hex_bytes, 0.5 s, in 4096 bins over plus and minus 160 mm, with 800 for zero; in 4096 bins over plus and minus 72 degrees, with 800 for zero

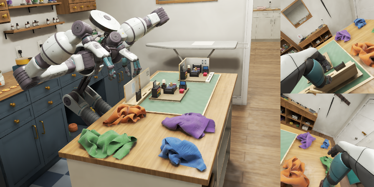R -212 370 1358, 1 100 0, 68 -1 -73, 119, tips 21 -14 152, 30 130 154, 6 130 155. L -91 483 1716, 0 100 -1, -92 1 39, 20, tips 21 -38 153, 33 -77 154, 9 -78 154. Base. Camera 670, -2 34 94, 100 7 0

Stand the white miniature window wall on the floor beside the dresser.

800800800800800800000800800800800800800800800800846836839800800800D4780C7FB7FF800800800800800800800800800
